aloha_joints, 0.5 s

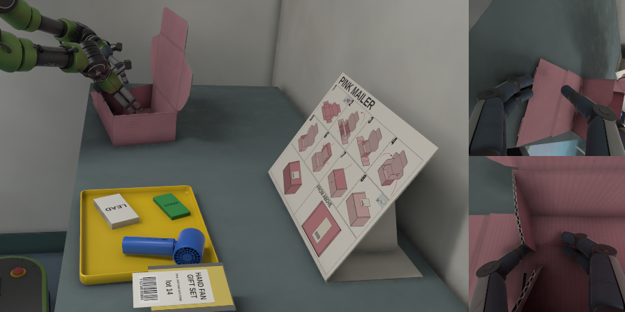R joints -38 5 73 39 -34 78, 517 119 25, 62 11 -77, 19 -98 1, 45, tips 0 -31 145, 12 30 147, -12 31 146. L joints 40 9 60 78 -94 53, 511 323 34, 48 -47 -74, 23 -75 62, 44, tips 0 31 146, 12 -30 147, -12 -29 146. Torso joints 738. Base. Camera 294 -1364 584, 32 85 -43, 94 -32 9
[0.698, 0.159, 1.041, 1.355, -1.645, 0.920, 0.35, 0.000, 0.031, 0.146, 0.012, -0.030, 0.147, -0.012, -0.029, 0.146, -0.664, 0.086, 1.268, 0.681, -0.587, 1.353, 0.36, 0.000, -0.031, 0.145, 0.012, 0.030, 0.147, -0.012, 0.031, 0.146, 0.738, 0.000, 0.000, 0.000]

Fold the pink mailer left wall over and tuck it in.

[0.674, 0.114, 1.155, 1.370, -1.639, 0.996, 0.36, 0.000, 0.031, 0.146, 0.012, -0.030, 0.147, -0.012, -0.030, 0.146, -0.655, 0.087, 1.242, 0.732, -0.579, 1.300, 0.39, 0.000, -0.032, 0.145, 0.012, 0.031, 0.147, -0.012, 0.040, 0.149, 0.737, 0.000, 0.000, 0.000]
